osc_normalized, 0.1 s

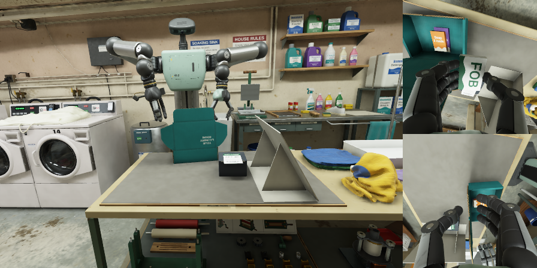R 614 -120 1076, -2 20 -98, -100 -7 1, 26, tips 0 -23 145, 23 21 146, 0 21 146, -23 21 147. L 543 188 1050, 16 -6 -99, -4 100 -7, 43, tips 0 33 145, 23 -27 146, 0 -28 146, -23 -28 146. Base. Camera 1586 33 1222, -97 4 -24, 6 100 -4

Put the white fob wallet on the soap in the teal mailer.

[0.001, -0.003, -0.001, 0.000, 0.000, 0.000, 0.58, 0.000, 0.000, 0.000, 0.000, 0.000, 0.000, 0.000, 0.000, 0.000, 0.000, 0.000, 0.000, -0.035, -0.125, -0.080, 0.014, 0.034, -0.001, 0.55, 0.000, 0.000, 0.000, 0.000, 0.000, 0.000, 0.000, 0.000, 0.000, 0.000, 0.000, 0.000, 0.000, 0.000, 0.000]
